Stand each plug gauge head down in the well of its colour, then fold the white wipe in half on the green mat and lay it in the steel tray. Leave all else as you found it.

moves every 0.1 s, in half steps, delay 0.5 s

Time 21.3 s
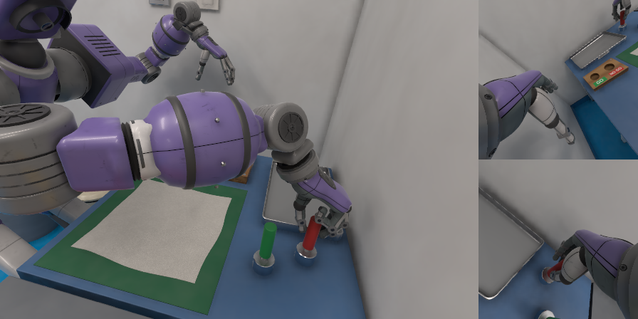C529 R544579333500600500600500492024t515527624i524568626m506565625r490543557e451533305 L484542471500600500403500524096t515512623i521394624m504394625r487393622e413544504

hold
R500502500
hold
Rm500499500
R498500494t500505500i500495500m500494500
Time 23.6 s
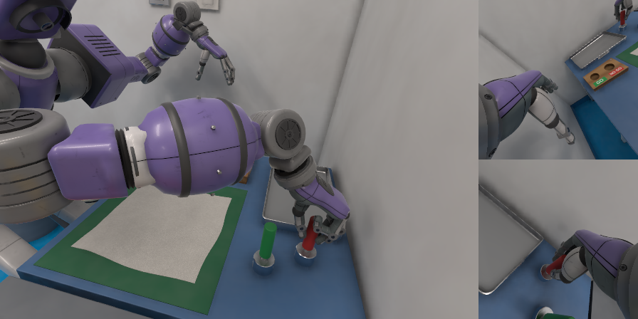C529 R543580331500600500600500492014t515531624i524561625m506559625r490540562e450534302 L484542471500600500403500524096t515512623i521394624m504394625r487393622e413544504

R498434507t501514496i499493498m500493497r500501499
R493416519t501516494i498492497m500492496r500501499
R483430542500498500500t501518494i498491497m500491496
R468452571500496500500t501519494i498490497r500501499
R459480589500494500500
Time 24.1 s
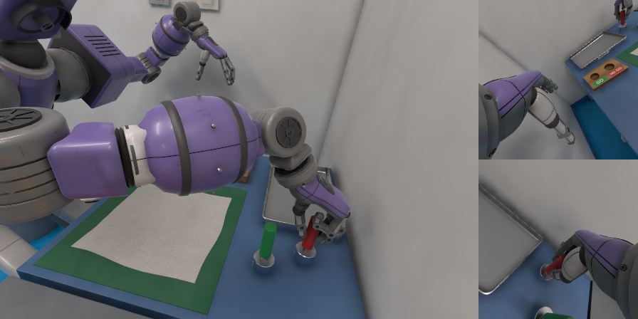C529 R543579331499600500600501492014t515531624i524562625m506560626r490541557e450534302 L484542471500600500403500524096t515512623i521394624m504394625r487393622e413544504

R455490598500494500500
R456498600500494500500
R454498602500494500500
R452498601500494500500
R454498601500494500500
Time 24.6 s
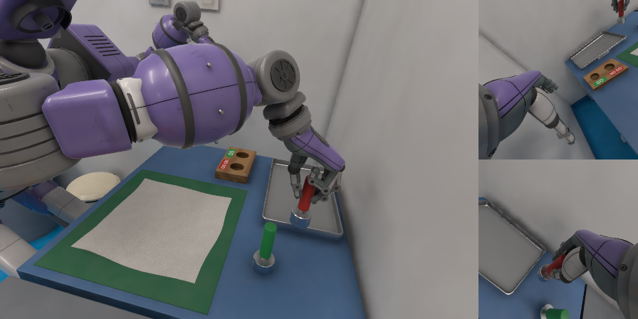C529 R537563345500600500600500495014t515532624i524562625m506559625r490543556e450525305 L484542471500600500403500524096t515512623i521394624m504394625r487393622e413544504

R454498602501494502500
R453498605501494502500
R454498602500494500500
R454498601500494500500
R460502586502494499500
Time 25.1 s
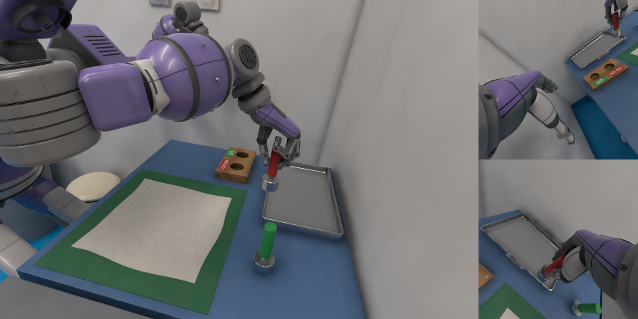C529 R526563369500600500600500500014t515532624i524562626m506559626r490543556e452523310 L484542471500600500403500524096t515512623i521394624m504394625r487393622e413544504

R467508574
R477520550500498500500
R485532529
R494536514
R499526504
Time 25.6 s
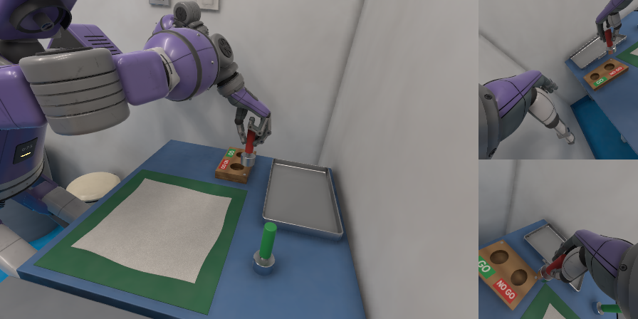C529 R514563396500600500600500505014t515532624i524562626m506559626r490543556e455521325 L484542471500600500403500524096t515512623i521394624m504394625r487393622e413544504

R500512500
R498502501
hold
R500498500
hold
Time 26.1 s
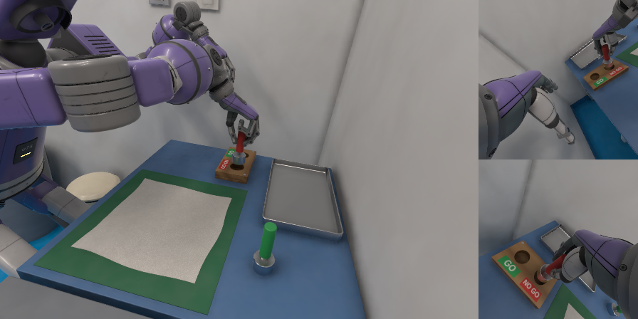C529 R510570406500600500600500507014t515532624i524562626m506560626r490543556e456523334 L484542471500600500403500524096t515512623i521394624m504394625r487393622e413544504

R499500498
R498506499
R498510499
R498510499
R500508500
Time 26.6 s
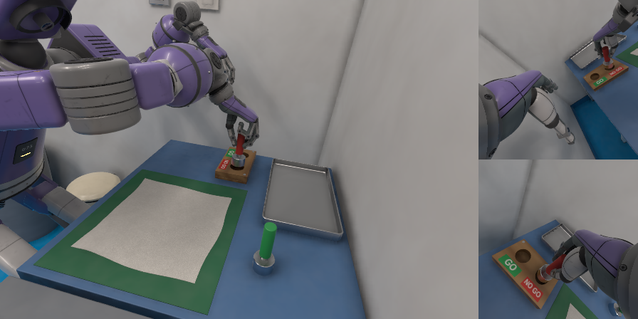C529 R510571406500600500600500507014t515532624i524562626m506560626r490543556e456524334 L484542471500600500403500524096t515512623i521394624m504394625r487393622e413544504

R500508500
R500510500
R500510500t500518494
R500508500
R498508501
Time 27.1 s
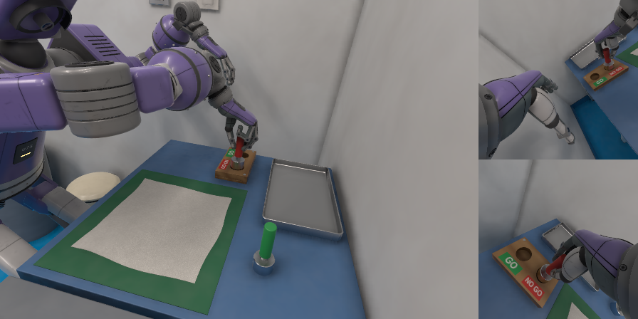C529 R509574406500600500600500507014t515532624i524562626m506560626r490543556e456525333 L484542471500600500403500524096t515512623i521394624m504394625r487393622e413544504

R498510501
R500510500
R500510500
R500512500
R500498500
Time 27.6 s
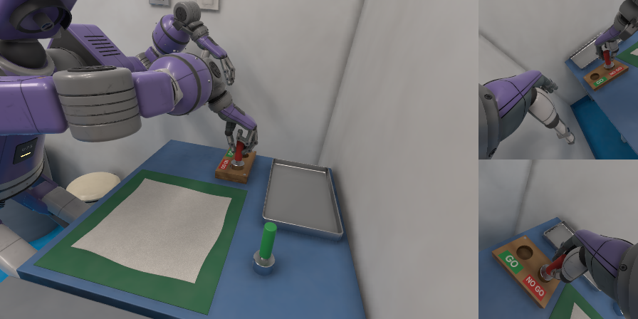C529 R509577406500600500600500507014t514532624i524561626m506560626r490543556e456527333 L484542471500600500403500524096t515512623i521394624m504394625r487393622e413544504

hold
R502498499
hold
hold
hold
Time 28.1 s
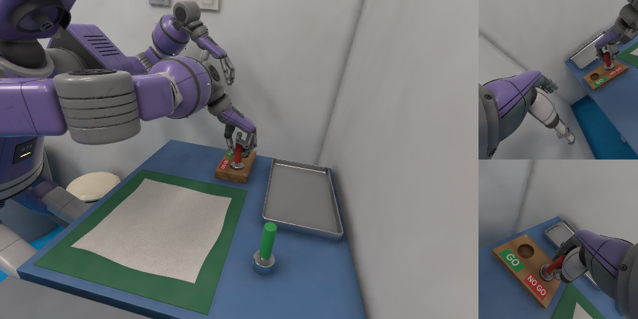C529 R509578406500600500600500507014t514532624i524561625m506559625r490543556e456528333 L484542471500600500403500524096t515512623i521394624m504394625r487393622e413544504

Rt501514496i499493498m500493497
R500498500t500505499i500498499m500498499
Rt500499500i500501500m500501500
Rt500499500m500501500
R500498500t500498500i500502500m500502500
Rt500498500i500503500m500502500
Rt501495500i500506500m500507500r500499502
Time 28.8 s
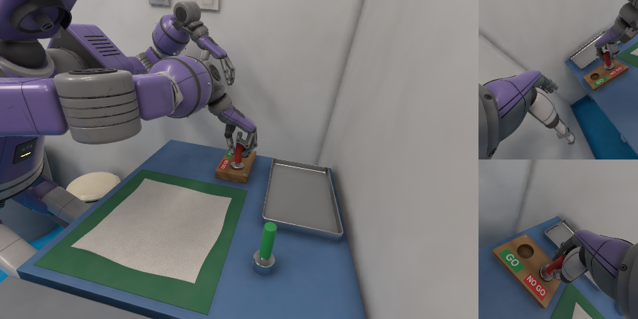C529 R509578406500600500600500507014t514531624i524561625m506559625r490543556e456528333 L484542471500600500403500524096t515512623i521394624m504394625r487393622e413544504

Rt501490500i500510500m500512500r500499505
Rt501488500i500513500m500514500r500499505
Rr500499506
Rr500499505
Rr500499504
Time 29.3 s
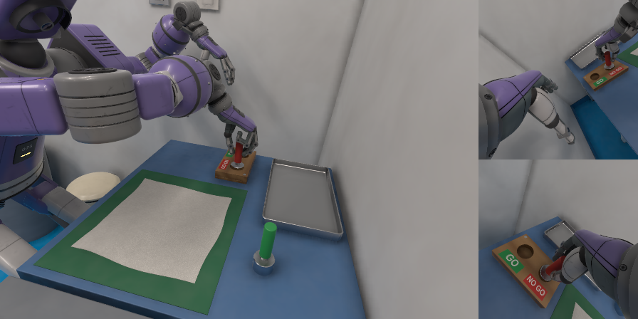C529 R509578406500600500600500507020t513528625i524564625m506562626r490543556e456527333 L484542471500600500403500524096t515512623i521394624m504394625r487393622e413544504

Rr500499503
R500496500
R500476500r500500501
R500452500
R497428497
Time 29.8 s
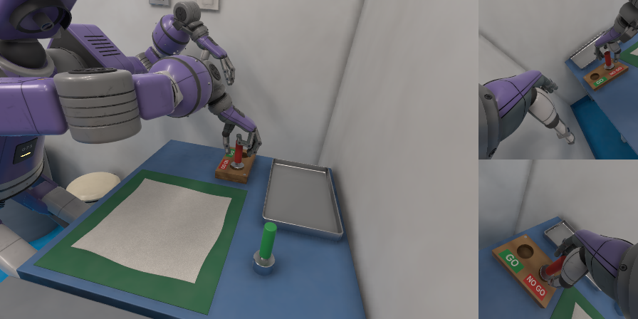C529 R509578406500600500600500507047t514516625i524578626m506577626r490541565e456527333 L484542471500600500403500524096t515512623i521394624m504394625r487393622e413544504

R492418488
R479442456500504500500
R464476423500508500500
R455498407501510502500
R451506402501510502500
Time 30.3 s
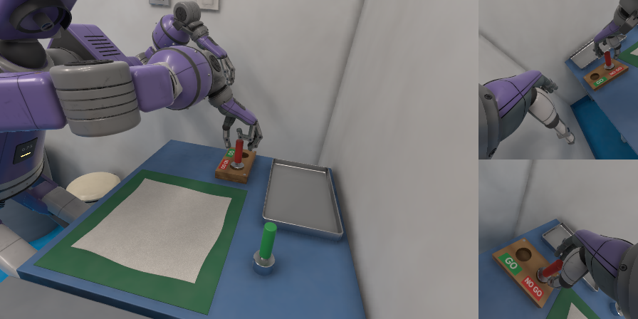C529 R509569405500600500600500507048t515515625i524578626m506577626r490540566e455523333 L484542471500600500403500524096t515512623i521394624m504394625r487393622e413544504

R449510402500510500500
R449510402498510501500
R452510404499512502500
R451510402499512502500
R452510404499510502500
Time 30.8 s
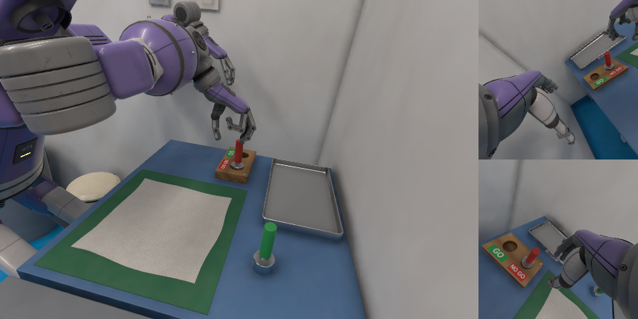C529 R500561387500600501600500500048t515515625i524578626m506577626r490540566e452518314 L484542471500600500403500524096t515512623i521394624m504394625r487393622e413544504

R451510402501510502500
R451510402501510502500
R449510402499510502500
R450510404499510502500
R452508405500510500500
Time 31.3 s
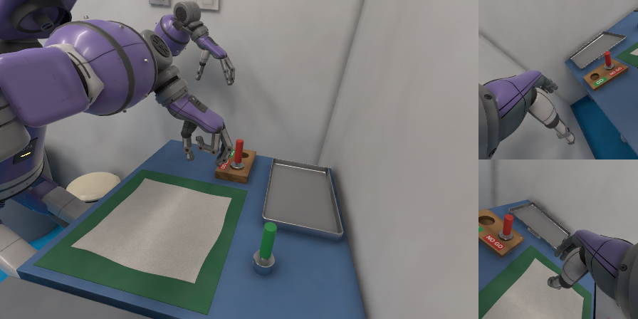C529 R487564361501600500600499490048t515515625i524578626m506577626r490540566e441519290 L484542471500600500403500524096t515512623i521394624m504394625r487393622e413544504

R455508407500510500500
R456508413499510502500e409510451
R463506429499508502500
R476504453
R489502476500502500500
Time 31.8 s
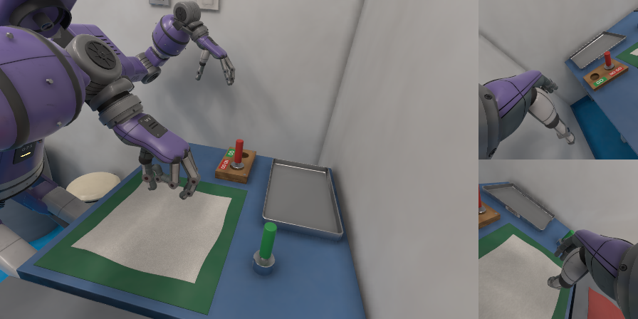C529 R473566334501600501598500481048t515515625i524578626m506577626r490540566e420524268 L484542471500600500403500524096t515512623i521394624m504394625r487393622e413544504

hold
R500500500
hold
hold
Lr500502500
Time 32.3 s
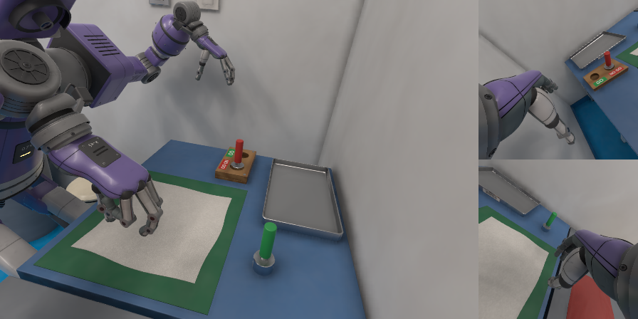C529 R465567318500600501597500476048t515515625i524578626m506577626r490540566e402527259 L484542471500600500403500524096t515512623i521394624m504394625r487393622e413544504

Li501500500m501500500r500520501
Li502500500r501552487
Lm502500500r502563458
Li502500500r502544447
Lr502516459
Lr501502485
Lr500500494
hold
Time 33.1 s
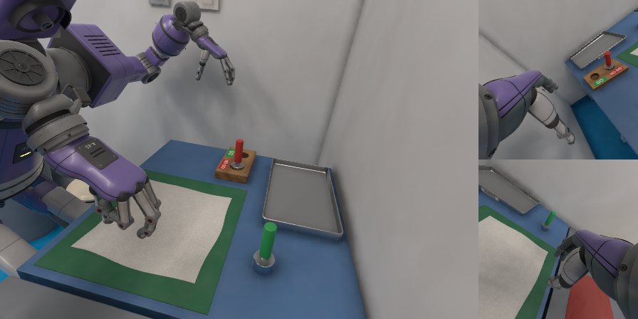C529 R465567318500600501597500476048t515515625i524578626m506577626r490540566e402527259 L484542471500600500403500524096t515512623i522395624m505394625r488430617e413544504

Lr500499497
L501502498
L503506495498500501500
L502508493e506512498
L504510491496498501500e510516497
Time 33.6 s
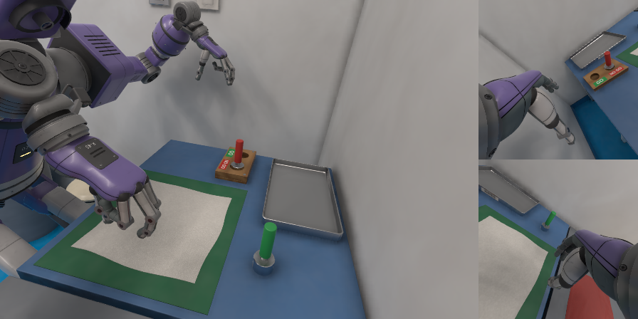C529 R465567318500600501597500476048t515515625i524578626m506577626r490540566e402527259 L484542471500600500403500524096t515512623i524395624m506394625r490461569e413544504

L507510488494498502500e510516497
L508512485495500504500e512512497
L507514481497500503500e513514496
L509516479494500502500e517516493
L511516474494500502500e521518492
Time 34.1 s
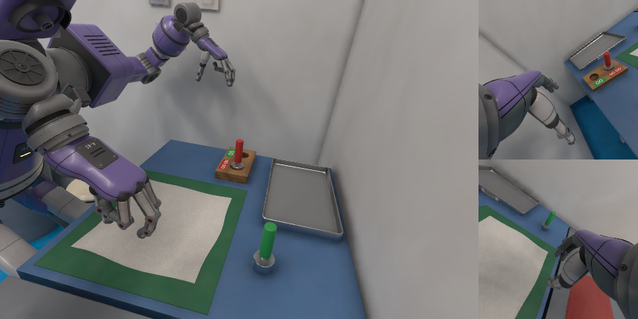C529 R465568318500600501597500476048t515515625i524578626m506577626r490540566e402527259 L484544470500600499403500524096t515512623i524395624m506394625r490460566e414546503

L512514470494502502500e524516491
L513514465494502502500e524514491
L514512463496502501500e528514490
L515510458496502501500e535512486
L514508454496504501500e535510486
